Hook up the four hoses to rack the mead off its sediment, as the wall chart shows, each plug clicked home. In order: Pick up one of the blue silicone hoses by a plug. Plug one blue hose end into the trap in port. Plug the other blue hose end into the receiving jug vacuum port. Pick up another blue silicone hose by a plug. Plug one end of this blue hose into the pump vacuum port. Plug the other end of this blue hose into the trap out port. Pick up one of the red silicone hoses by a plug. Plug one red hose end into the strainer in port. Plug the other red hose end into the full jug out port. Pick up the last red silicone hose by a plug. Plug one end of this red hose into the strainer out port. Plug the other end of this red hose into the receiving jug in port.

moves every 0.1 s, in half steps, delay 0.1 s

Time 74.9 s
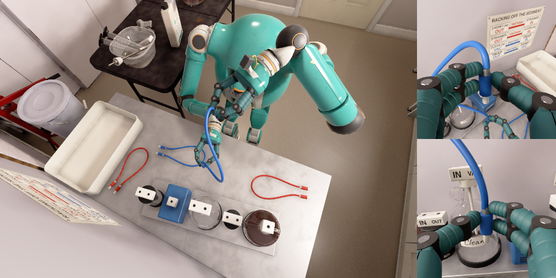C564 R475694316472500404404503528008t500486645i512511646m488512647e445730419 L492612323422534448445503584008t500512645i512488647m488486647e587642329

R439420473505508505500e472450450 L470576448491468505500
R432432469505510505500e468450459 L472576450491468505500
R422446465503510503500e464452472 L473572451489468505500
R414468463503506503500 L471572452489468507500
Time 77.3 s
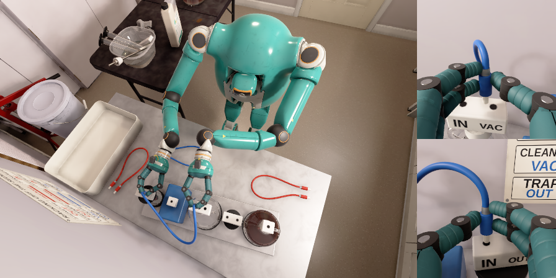C564 R419699289463504407407495537008t500486645i512511646m488512647e429718415 L469675275483505402402506518008t500512645i512488647m488486647e551693342

R511488526498500501500
R512490528
R510492520
R507494511
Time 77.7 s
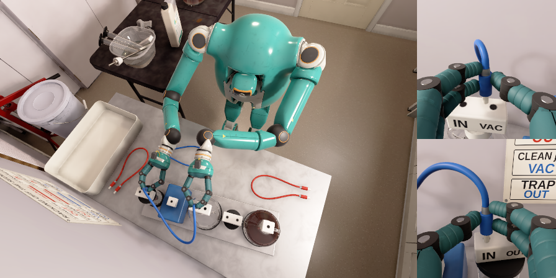C564 R421697294463503407407495537008t500486645i512511646m488512647e429719418 L469675275483505402402506518008t500512645i512488647m488486647e551693342

hold
R500500500
hold
hold
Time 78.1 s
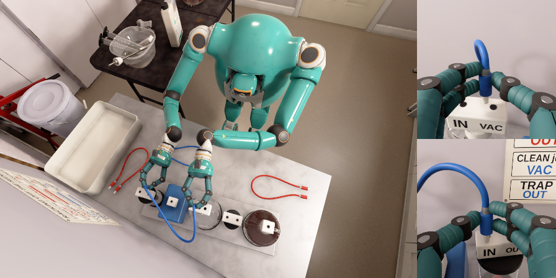C564 R421697295463503407407495537008t500486645i512511646m488512647e429720418 L469675275483505402402506518008t500512645i512488647m488486647e551693342

hold
R494498485e495488489
R486496471
R486494471
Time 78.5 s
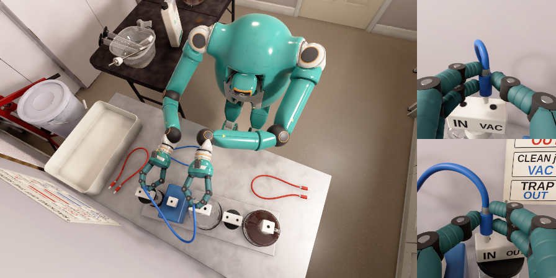C564 R420696293463503407407495537008t500486645i512511646m488512647e428719417 L469675275483505402402506518008t500512645i512488647m488486647e551693342

R492498477
R495498489
R497498497
hold
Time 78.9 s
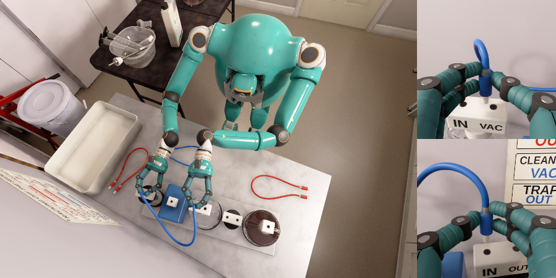C564 R418696289463503407407495537008t500486645i512511646m488512647e429716414 L469675275483505402402506518008t500512645i512488647m488486647e551693342

hold
hold
hold
R501508504
R502516508
